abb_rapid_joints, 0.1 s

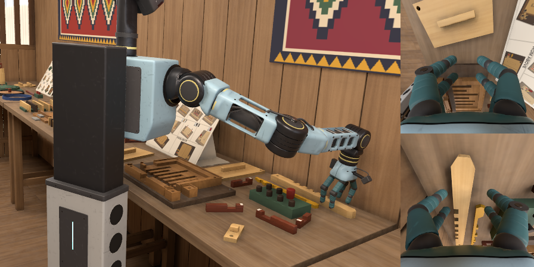R joints 4 68 3 66 -103 86 3, 394 -601 841, 8 15 -98, -90 45 0, 68, tips 19 -42 131, 19 42 131, -19 42 131, -19 -43 131. L joints 89 56 -87 110 -89 93 27, 450 215 979, -1 -1 -100, 89 -46 0, 34, tips 19 25 131, 19 -26 131, -19 -26 131, -19 25 131. Torso joints 697. Base. Camera -945 -774 1313, 87 44 -22, 47 -88 6
T_ROB_R: MoveAbsJ [4.0,67.6,3.0,65.9,-103.3,86.5,2.6], vmax, fine, tool0;
T_ROB_R: g_MoveTo 68.0;
T_ROB_R: Set_thumb [18.9,-42.1,131.0];
T_ROB_R: Set_index [18.6,42.1,131.0];
T_ROB_R: Set_middle [-18.6,42.0,131.1];
T_ROB_R: Set_ring [-18.6,-42.7,131.1];
T_ROB_L: MoveAbsJ [89.4,55.8,-86.8,109.7,-88.9,92.6,26.8], vmax, fine, tool0;
T_ROB_L: g_MoveTo 34.3;
T_ROB_L: Set_thumb [18.6,24.5,131.2];
T_ROB_L: Set_index [18.6,-25.9,131.4];
T_ROB_L: Set_middle [-18.6,-25.9,131.4];
T_ROB_L: Set_ring [-18.6,25.4,131.4];
Set_torso [697.2];
Set_base [0.0,0.0,0.0];

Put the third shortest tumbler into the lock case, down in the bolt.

T_ROB_R: MoveAbsJ [-13.7,70.5,20.6,77.2,-98.7,92.1,-3.8], vmax, fine, tool0;
T_ROB_R: g_MoveTo 67.9;
T_ROB_R: Set_thumb [18.9,-42.0,130.9];
T_ROB_R: Set_index [18.6,42.9,131.0];
T_ROB_R: Set_middle [-18.6,41.7,131.3];
T_ROB_R: Set_ring [-18.6,-42.1,131.1];
T_ROB_L: MoveAbsJ [86.8,63.7,-88.0,106.3,-91.7,89.8,38.4], vmax, fine, tool0;
T_ROB_L: g_MoveTo 29.6;
T_ROB_L: Set_thumb [18.6,20.1,130.8];
T_ROB_L: Set_index [18.6,-21.7,129.9];
T_ROB_L: Set_middle [-18.6,-21.7,129.9];
T_ROB_L: Set_ring [-18.6,21.1,129.9];
Set_base [-0.1,0.1,0.0];
